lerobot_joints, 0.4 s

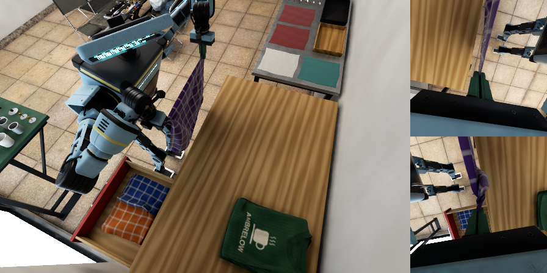R joints 132 61 -72 128 121 -100 -16, 340 -227 1154, 3 17 -98, 100 1 3, 2. L joints 150 62 -93 128 -56 94 159, 338 235 1154, 3 -14 -99, -100 -1 -3, 2. Torso joints 437. Base. Camera 723 -565 1852, -24 45 -86, 92 38 -5
{"right_j1.pos": 131.5, "right_j2.pos": 60.5, "right_j3.pos": -71.9, "right_j4.pos": 127.8, "right_j5.pos": 120.6, "right_j6.pos": -100.2, "right_j7.pos": -16.5, "right_grip.pos": 2, "left_j1.pos": 150.4, "left_j2.pos": 62.3, "left_j3.pos": -93.3, "left_j4.pos": 128.0, "left_j5.pos": -56.3, "left_j6.pos": 93.8, "left_j7.pos": 159.3, "left_grip.pos": 2, "t1.pos": 436.5, "forward.pos": 0.0, "left.pos": 0.0, "turn_left.pos": 0.0}

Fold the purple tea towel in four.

{"right_j1.pos": 124.7, "right_j2.pos": 62.9, "right_j3.pos": -75.6, "right_j4.pos": 132.0, "right_j5.pos": 114.2, "right_j6.pos": -95.4, "right_j7.pos": -17.6, "right_grip.pos": 0, "left_j1.pos": 144.1, "left_j2.pos": 64.2, "left_j3.pos": -96.3, "left_j4.pos": 132.1, "left_j5.pos": -63.0, "left_j6.pos": 89.1, "left_j7.pos": 159.3, "left_grip.pos": 4, "t1.pos": 437.8, "forward.pos": -0.1, "left.pos": 0.0, "turn_left.pos": 0.0}
